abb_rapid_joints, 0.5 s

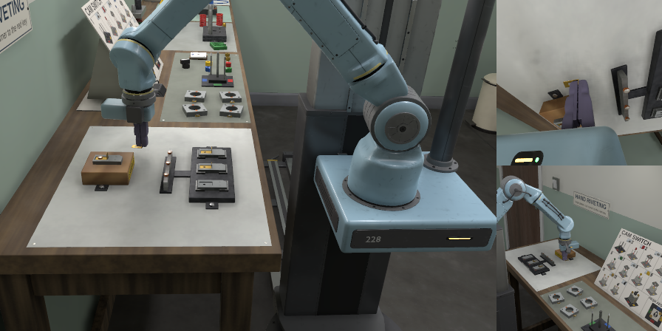R joints 97 38 -3 98 -11 52 -105, -28 -522 38, -1 1 -100, 16 99 1, 0. Torso joints 477. Camera 950 -388 510, -87 9 -48, 8 100 5
MoveAbsJ [97.1,37.5,-3.3,98.5,-11.5,51.7,-105.4], vmax, fine, tool0;
g_MoveTo 0.0;
Set_torso [477.1];

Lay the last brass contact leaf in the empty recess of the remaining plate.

MoveAbsJ [88.8,26.3,-1.9,116.8,-10.2,43.3,-98.2], vmax, fine, tool0;
